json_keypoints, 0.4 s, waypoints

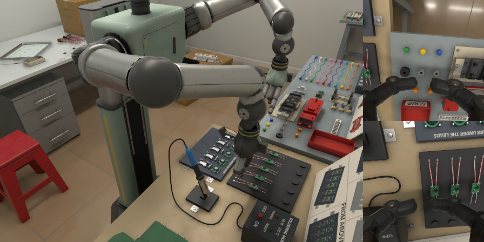R 504 -93 91, 0 3 -100, 1 100 3, 16, tips 0 -18 129, 23 102 130, 0 16 131, -23 103 129. L 463 286 136, 1 0 -100, 2 100 0, 15, tips 0 17 129, 23 -103 129, 0 -16 130, -23 -102 129. Base. Camera 698 -694 711, -48 67 -57, 83 56 -4
{"right": {"points": [503.3, -96.3, 210.7, 503.4, -110.9, 90.3, 503.8, -75.2, 91.3], "thumb": [0.0, -17.6, 128.8], "index": [23.0, 102.2, 129.6], "middle": [0.0, 15.9, 130.8], "ring": [-23.0, 103.1, 128.7]}, "left": {"points": [461.8, 285.7, 256.1, 463.1, 303.5, 136.1, 462.5, 268.2, 136.0], "thumb": [0.0, 17.5, 128.5], "index": [23.0, -102.9, 128.8], "middle": [0.0, -15.5, 130.4], "ring": [-23.0, -102.3, 129.5]}, "base": [0.0, 0.0, 0.000]}

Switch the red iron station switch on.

{"right": {"points": [584.7, -186.1, 239.0, 584.8, -203.7, 119.0, 585.3, -167.4, 119.1], "thumb": [0.0, -18.1, 128.8], "index": [23.0, 102.4, 129.5], "middle": [0.0, 16.0, 130.7], "ring": [-23.0, 103.3, 128.4]}, "left": {"points": [461.9, 285.4, 256.0, 463.2, 303.5, 136.0, 462.6, 267.7, 136.0], "thumb": [0.0, 18.0, 128.5], "index": [23.0, -102.8, 128.8], "middle": [0.0, -15.6, 130.3], "ring": [-23.0, -102.2, 129.6]}, "base": [0.1, 0.0, 0.000]}
